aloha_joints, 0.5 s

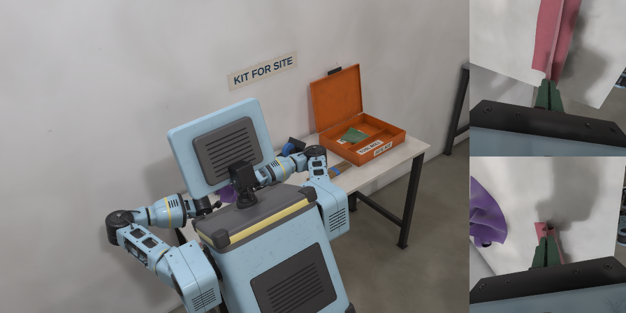R joints 110 42 -89 129 -113 90 -4, 434 -145 78, 29 0 -96, -96 -2 -29, 2. L joints 123 27 -103 125 -110 82 11, 429 76 79, 31 1 -95, -95 0 -31, 2. Torso joints 401. Base. Camera -678 370 1213, 75 -34 -56, -48 -87 -13
[2.149, 0.472, -1.796, 2.180, -1.913, 1.429, 0.185, 0.02, 1.916, 0.726, -1.553, 2.254, -1.980, 1.563, -0.063, 0.02, 0.401, 0.000, 0.000, 0.000]

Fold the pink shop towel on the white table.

[2.075, 0.418, -1.898, 2.324, -2.179, 1.505, 0.425, 0.00, 1.819, 0.740, -1.655, 2.421, -2.271, 1.589, 0.105, 0.00, 0.401, 0.000, 0.000, 0.000]
